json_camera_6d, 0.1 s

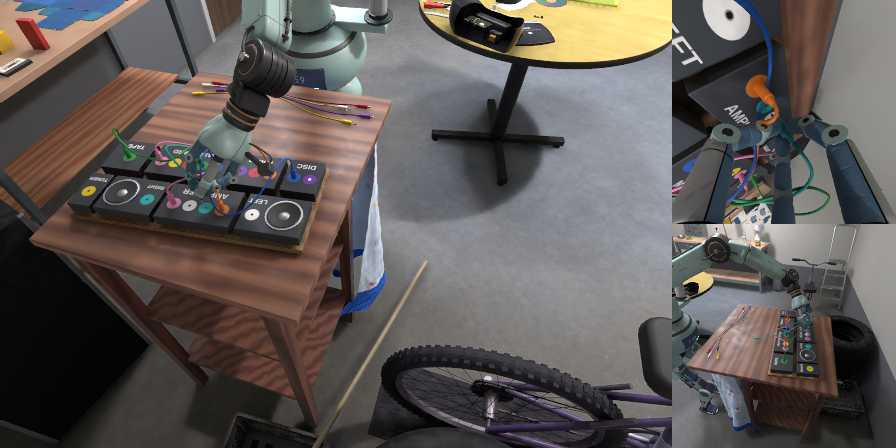R -253 -65 741, -55 74 37, -66 -12 -75, 8, tips 0 -12 144, 11 5 146, -11 5 146. Base. Camera 1478, -5 -63 -77
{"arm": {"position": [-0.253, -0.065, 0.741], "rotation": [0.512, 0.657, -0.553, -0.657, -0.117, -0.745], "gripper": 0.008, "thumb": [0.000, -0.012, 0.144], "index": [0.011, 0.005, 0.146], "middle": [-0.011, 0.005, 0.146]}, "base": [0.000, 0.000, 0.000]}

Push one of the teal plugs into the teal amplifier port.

{"arm": {"position": [-0.252, -0.059, 0.745], "rotation": [0.512, 0.654, -0.557, -0.683, -0.083, -0.726], "gripper": 0.000, "thumb": [0.000, -0.010, 0.143], "index": [0.002, 0.001, 0.141], "middle": [-0.002, 0.001, 0.141]}, "base": [0.000, 0.000, 0.000]}
